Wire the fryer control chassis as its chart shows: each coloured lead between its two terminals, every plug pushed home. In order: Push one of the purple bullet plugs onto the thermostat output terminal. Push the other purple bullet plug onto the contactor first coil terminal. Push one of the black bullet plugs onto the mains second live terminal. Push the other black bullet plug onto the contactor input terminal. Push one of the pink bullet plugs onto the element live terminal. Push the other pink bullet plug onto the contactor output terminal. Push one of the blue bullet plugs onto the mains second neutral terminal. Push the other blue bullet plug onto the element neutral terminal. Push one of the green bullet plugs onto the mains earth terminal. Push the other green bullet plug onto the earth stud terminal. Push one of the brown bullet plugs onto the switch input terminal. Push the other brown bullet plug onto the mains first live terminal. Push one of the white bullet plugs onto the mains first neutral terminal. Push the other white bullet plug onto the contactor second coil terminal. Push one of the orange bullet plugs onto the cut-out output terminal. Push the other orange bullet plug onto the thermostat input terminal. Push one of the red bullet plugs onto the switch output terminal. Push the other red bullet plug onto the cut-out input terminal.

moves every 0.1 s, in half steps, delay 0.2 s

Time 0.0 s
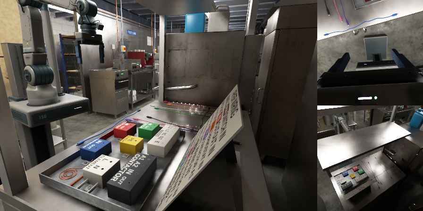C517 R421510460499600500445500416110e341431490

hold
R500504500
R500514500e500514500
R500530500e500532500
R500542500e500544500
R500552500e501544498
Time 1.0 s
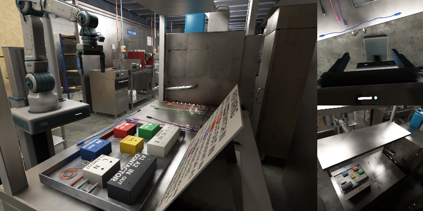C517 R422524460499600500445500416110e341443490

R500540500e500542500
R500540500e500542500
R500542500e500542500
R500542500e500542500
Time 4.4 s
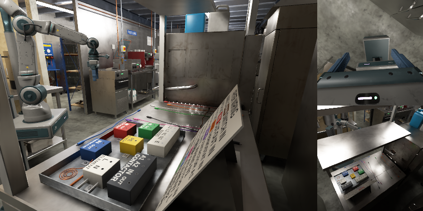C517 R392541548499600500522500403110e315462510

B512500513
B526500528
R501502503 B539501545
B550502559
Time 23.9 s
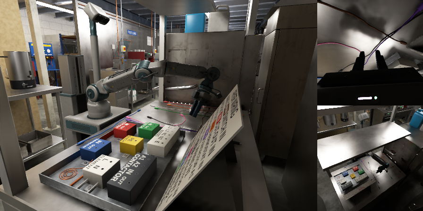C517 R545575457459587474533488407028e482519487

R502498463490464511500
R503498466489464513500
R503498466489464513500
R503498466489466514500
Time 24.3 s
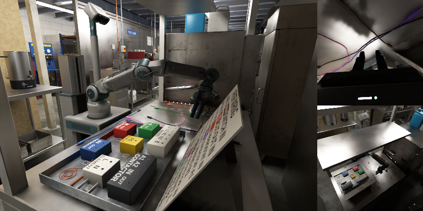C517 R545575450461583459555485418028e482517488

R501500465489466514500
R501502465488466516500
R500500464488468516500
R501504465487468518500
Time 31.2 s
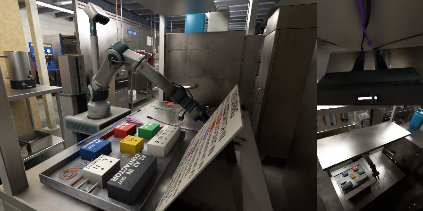C517 R568581433572557462546500589023e452499467

R523530489500486500500
R520528492500490500500
R512526493
R508524497
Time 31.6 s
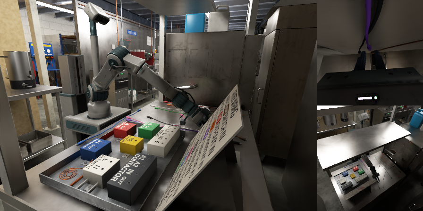C517 R572586431576557469539500592022e454505463

R503514499
hold
R501508498500500500500
R501508498500500500478
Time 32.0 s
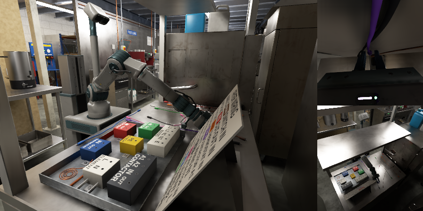C517 R573589431576557469538500593022e455508462

hold
hold
hold
hold
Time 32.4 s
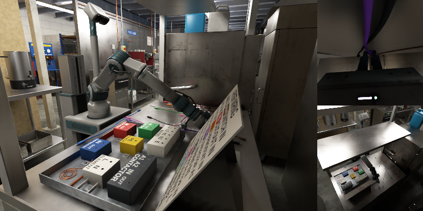C517 R573588431576557469537500593011e454508461

hold
R497482496503502499500
R493458497507504499500
R475436497517510497500
R454436493527516495500
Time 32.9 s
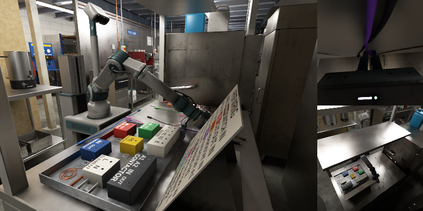C517 R573586430576557469538498592011e454505463

R441444485532518493500
R440454482532518493500
R443464484531518495500
R445468485531518495500
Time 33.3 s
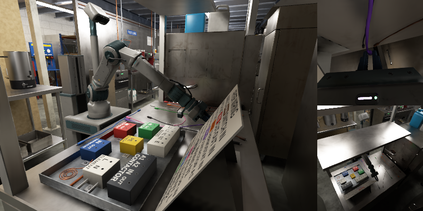C517 R563574428576559472548479585011e446492470

R446470483531520495500
R445474480533520496500
R448478479533520496500
R448480479530520497500
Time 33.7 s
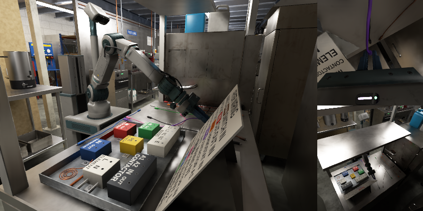C517 R552567425574562476558458570011e444483481

R449480477530520497500
R450480476530520497500
R450480471532522498500
R446480469532522498500
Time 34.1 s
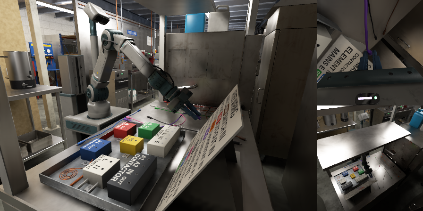C517 R541562420573565479565443549011e441479485

R444480468530522497500
R443478466530522499500
R441480462531522500500
R440480460531522500500
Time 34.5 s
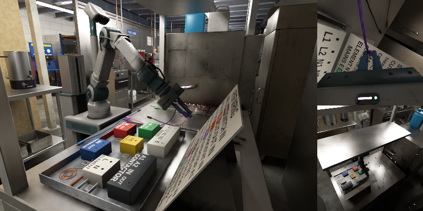C517 R529558414571568483570432524011e438477486

R437480456530522499500
R437478456530522499500
R437480456530522499500
R438482459529524501500
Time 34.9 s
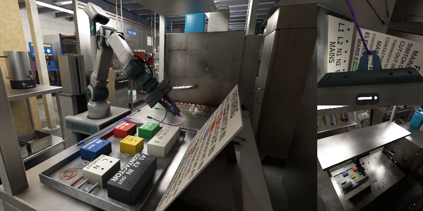C517 R514553404569571487571430493011e435477484

R439486461529524501500
R441486462529524501500
R441490462530524501500
R443492466530524501500
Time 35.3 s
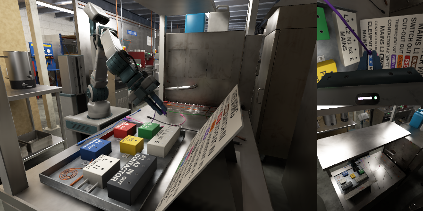C517 R503550397568573490568433469011e433478480

R443496470529524501500
R444498473528524502500
R447500476528524502500e485510477
R448504479528524502500
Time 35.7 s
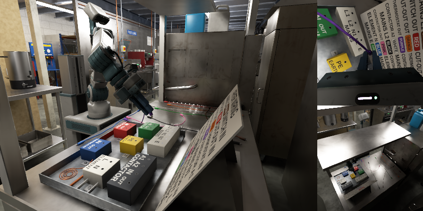C517 R490548390566575494560443444011e431481476

R445508480528526502500
R444510482527526504500
R443514484527524504500
R443518485527524504500
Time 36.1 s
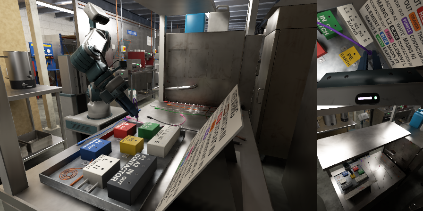C517 R479549385563577498549458423011e428483471

R438522485527526504500
R435526488527526504500
R430532488527526504500
R430538488526526506500
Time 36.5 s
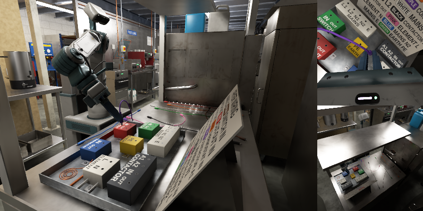C517 R466553382561579502534476409011e426485467

R436542489523524507500
R449544491520520505500
R467538495514514503500
R481528498510510503500
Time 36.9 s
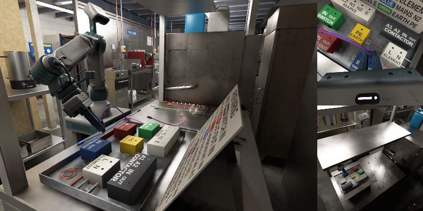C517 R451563380559581506515496401011e424489461

R494516499
R498506499
hold
hold
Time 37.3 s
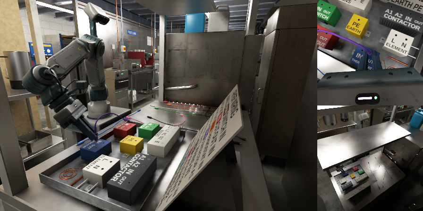C517 R448567380558581507511500401011e424491459

hold
R502512496
R503524493
R503524495
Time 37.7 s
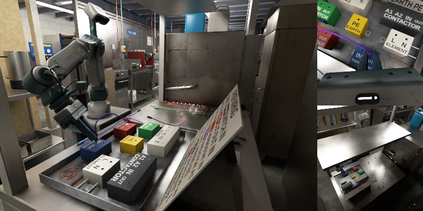C517 R449568379558581507511500401011e424492459

R499518497
R498516499
R500520500
R500522500
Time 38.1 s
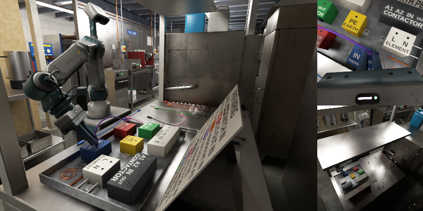C517 R449571379559581506511500401011e424493457

hold
hold
R500508500
R500498500
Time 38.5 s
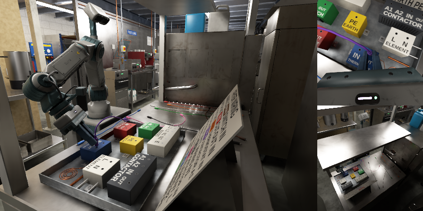C517 R449571379560580506511499401011e424493457

R497496501
R497494501
R496500500
R498508499
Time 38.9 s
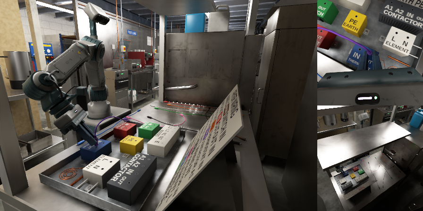C517 R448570379558581506511500401011e424493458

R500514500
R500518500
R500516500
hold
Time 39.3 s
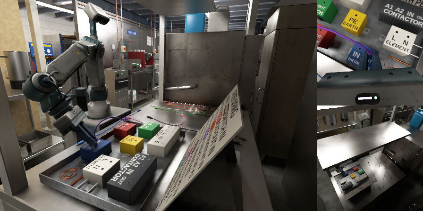C517 R448572379559581506511500401011e424493457

hold
R500522500
R500530500
R500530500
hold
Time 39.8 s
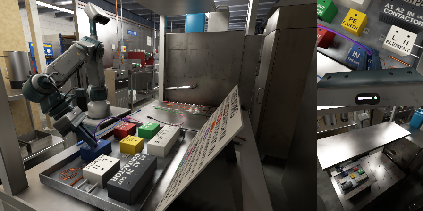C517 R448573379559580506511499401011e424494457

hold
R500510500
R500498500
R500496500
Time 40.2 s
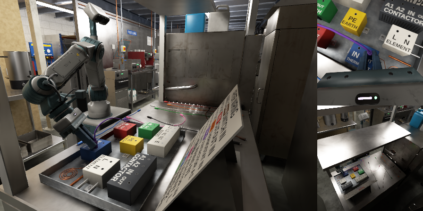C517 R448573379559581506511500401011e424494457

hold
hold
hold
R500498500
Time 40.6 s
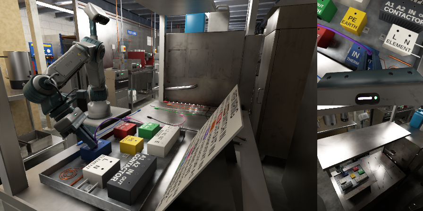C517 R448573379558581507511500401011e424494457

R500500500500500500510
R500502500
hold
hold
R497498501
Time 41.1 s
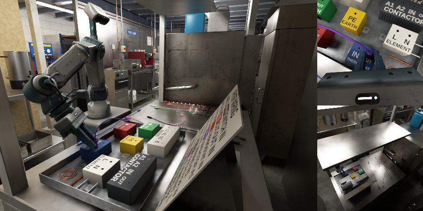C517 R448573378558581507511500401021e424494457

R487482498
R475464501
R469444518505502503500
R469434541513506506500
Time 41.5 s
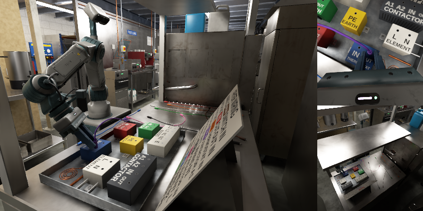C517 R445570378558581507511500401021e423493458

R472436567519508511500e491452551
R473450587523510513500
R479464594525514517500
R484476592527516518500
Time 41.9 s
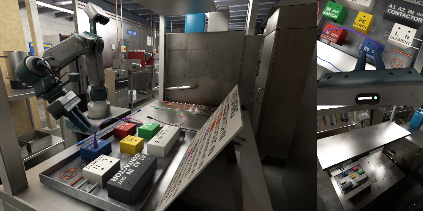C517 R439557391553584513504513401021e421483468

R492488581528516520500
R497498570529516523507
R503508562529516523500
R510514558526516524500
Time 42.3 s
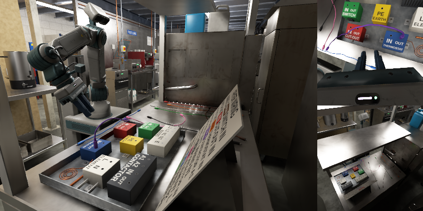C517 R437553407544587522491529405021e423476478

R512516557524516523500
R516518559524516525500
R516520563523516527500
R518518569523516527500
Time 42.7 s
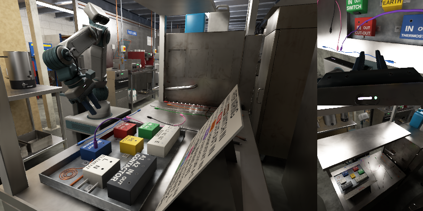C517 R439556419533588534474543414028e427475483

R516514577521516526500
R513512579520516528500
R509510582519516529500
R507510581517516528500
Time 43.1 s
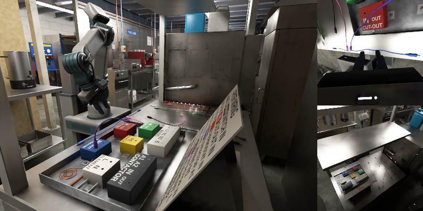C517 R443560437519587546452549427028e430473490

R504510578517516528500
R504512573516514530500
R506514565516514532500e506496519
R509516560514514531500
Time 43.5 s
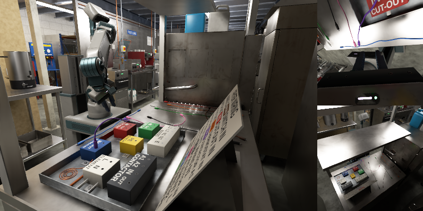C517 R445562453506583555434545439028e432470498

R514520554514514531500
R522526551511514532500
R529536550510514534500e558522508
R534542550510512534500e582534515
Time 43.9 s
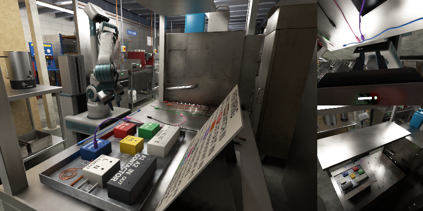C517 R447566464495578562421535450028e436471500

R535544546508510529500e591542520
R529544541506508521500e586542524
R516536530502506514500e564536520
R506526519502504510500e540526513
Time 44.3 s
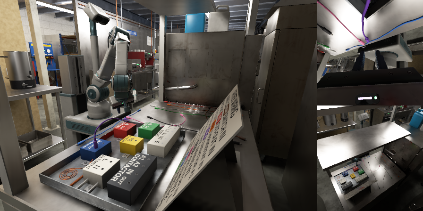C517 R454576475483571568410517459028e454479504

R501514507
hold
hold
hold
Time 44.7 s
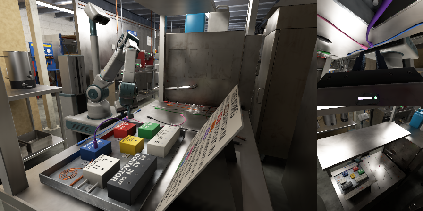C517 R455579477481570569409513461028e459483505

R495514511504488502494e522514509
R490528522507478503500e543530517
R491534522507480503500e550538520
R492530516504486502500e544536519
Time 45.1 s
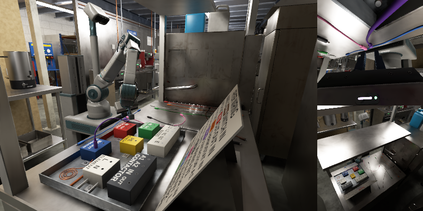C517 R454583480473567569413514453022e463486507

R495526511e531526510
R497524507e517516502
hold
R499510502500500500479
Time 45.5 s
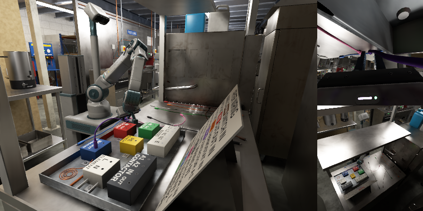C517 R453587482470566568415514449021e470491509

hold
hold
hold
hold
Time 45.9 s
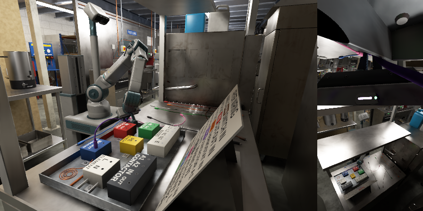C517 R453588482469566569415513449011e471492509

hold
R500484500497500496500
R501458494494500495500e481476526
R504436473483502489500e473466538
R508432453474502485500e472468540
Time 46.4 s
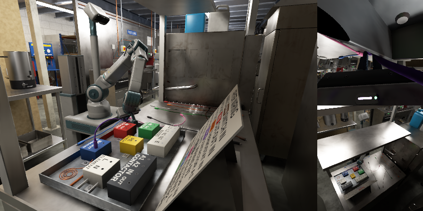C517 R453585482470567568415514449011e468489511

R509434435469502481500e473472533
R513440428468502480500e483484525
R517442419468502480500e490492515
R520442414468500480500e485488504
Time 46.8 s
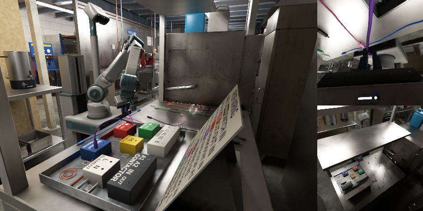C517 R455571471480582553416514448011e463483519

R520442408468500480500
R524444405468502480500
R527448400468502482500
R529452399470502483500
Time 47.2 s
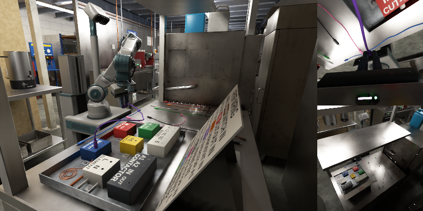C517 R460558450495595530418513445011e460481518

R533458396472502484500
R536464393472500484500
R540472390472500484500
R542480391473502482500
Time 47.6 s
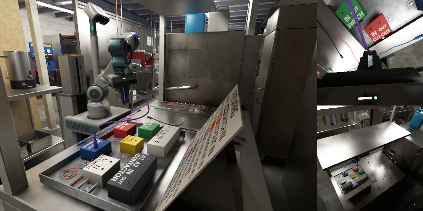C517 R465549430505599512418511443011e460482510

R544490390470502483500
R546498391470500483500
R549508390468500482500
R548518392468502482500
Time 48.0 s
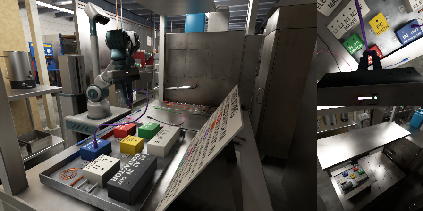C517 R474545407516598492419508442011e462487499

R547530394468502482500
R547538398468502482500e507530454
R545548404470502483500e503526457
R540554413470502483500e506530461
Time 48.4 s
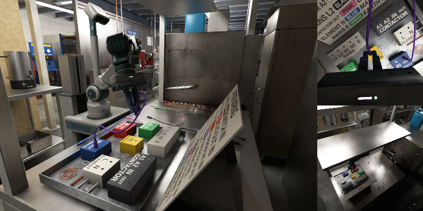C517 R484550384527592471420505441011e464493488

R534558430473502487500e509530469
R524556450478500490500e509526478
R514544471486500493500e507516486
R507536486491502496500
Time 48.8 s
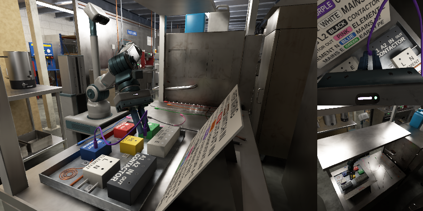C517 R492562366536580452420501441011e465500481

hold
R500508500498500499500
hold
hold
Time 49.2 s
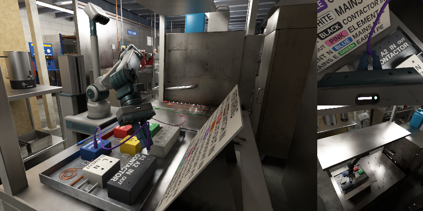C517 R493566364537577448419500441011e466501481

hold
hold
R500512496
R502520492
R502520492
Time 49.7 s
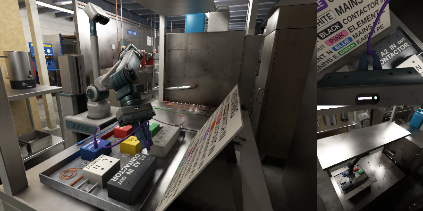C517 R493567364538577448419500441011e466501480

R502514496
R500510500
R500510500
R500516500
